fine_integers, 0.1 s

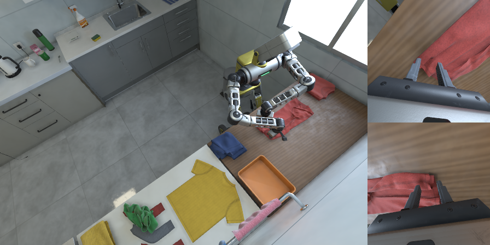R 460 -115 62, -2 14 -99, 14 -98 -14, 41. L 328 -106 72, 3 12 -99, 73 67 10, 40. Base. Camera 774 -822 1345, -51 11 -86, 43 89 -14
45951,-11508,6158,-29932,-2092,212,4087,32829,-10577,7225,-12449,-28505,-1938,3961,0,0,0

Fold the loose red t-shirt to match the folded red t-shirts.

45959,-11509,6164,-29929,-2091,209,4087,32923,-11784,7004,-10288,-29443,-2117,3961,0,5,0
